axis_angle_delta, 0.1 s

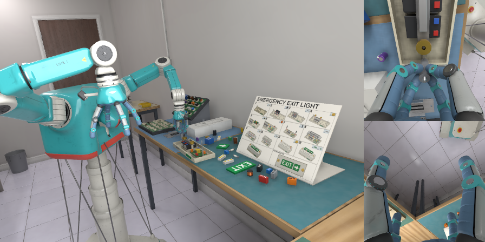R 383 -395 311, 0 1 -100, 64 77 1, 126, tips 0 -73 123, 72 0 123, 0 72 123, -72 0 123. L 392 277 84, -2 0 -100, -16 -99 0, 11, tips 0 12 123, 11 0 123, 0 -12 123, -12 0 123. Base. Camera 755 -1018 486, -26 94 -25, 97 23 -11

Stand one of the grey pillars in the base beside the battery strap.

right position: 0.0 0.0 0.0
left position: 0.0 0.0 -2.5; rotation: -0.16 -0.95 0.25 0.1; gripper: 0.0; thumb: 0.0 -1.0 -0.6; index: -1.6 0.2 -0.9; middle: 0.0 1.6 -0.8; ring: 1.7 0.2 -1.0
base: 0.0 0.0 0.0
